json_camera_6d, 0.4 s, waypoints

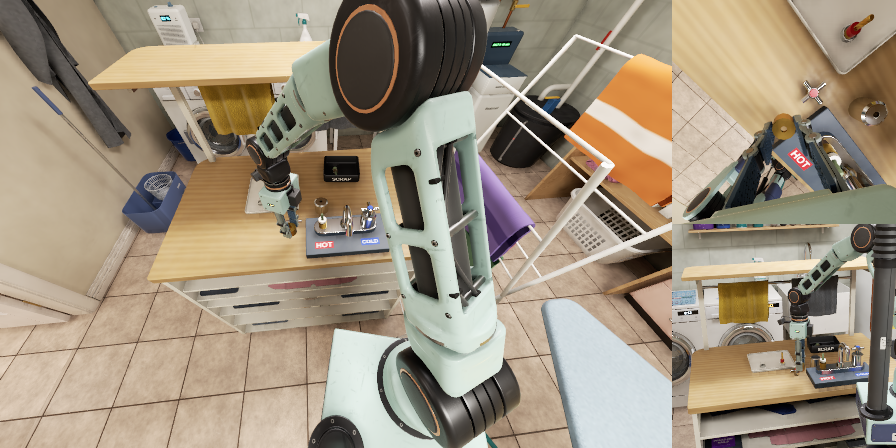R -142 9 694, 0 60 80, 34 -75 56, 34. Camera 645, 0 -60 -80
{"arm": {"position": [-0.142, 0.009, 0.694], "rotation": [-0.939, -0.275, 0.208, 0.345, -0.752, 0.562], "gripper": 0.034}}

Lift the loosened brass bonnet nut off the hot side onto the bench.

{"arm": {"position": [-0.161, 0.046, 0.730], "rotation": [-0.762, -0.519, 0.388, 0.648, -0.608, 0.460], "gripper": 0.000}}
